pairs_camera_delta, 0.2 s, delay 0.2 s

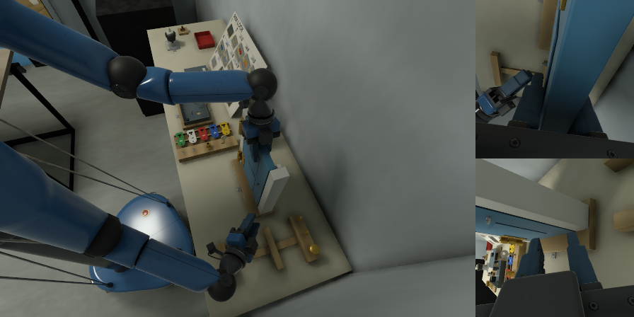R 50 207 753, 41 -51 76, 38 85 37, 30. L 68 -10 690, 6 72 69, 95 -25 18, 28. Base. Camera 862, 3 -50 -86

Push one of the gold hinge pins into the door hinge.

R: position x=+88 y=+12 z=+6 rotation rx=-30.3 ry=+10.8 rz=-4.5 | L: position x=+0 y=-1 z=-1 rotation rx=+0.6 ry=+0.8 rz=-0.1 grip=-28 | base forward=+0 left=+0 turn_left=+0.0
